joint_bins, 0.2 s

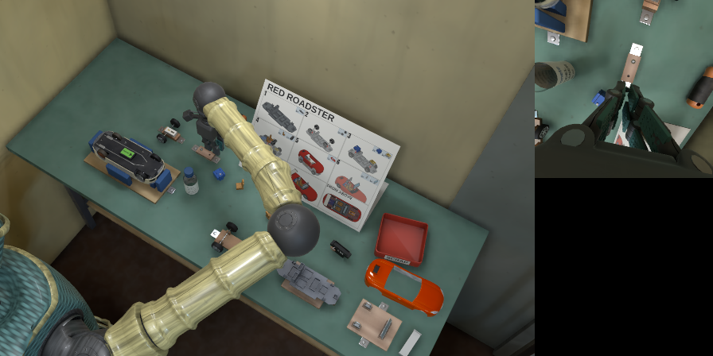R joints 112 35 68 98 108 79 -27, 765 -105 850, -1 1 -100, 100 -8 -1, 8. Torso joints 459. Camera -39 -687 2355, 45 22 -87, 47 -88 1

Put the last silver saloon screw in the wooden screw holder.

124 128 126 129 124 123 127 19 128
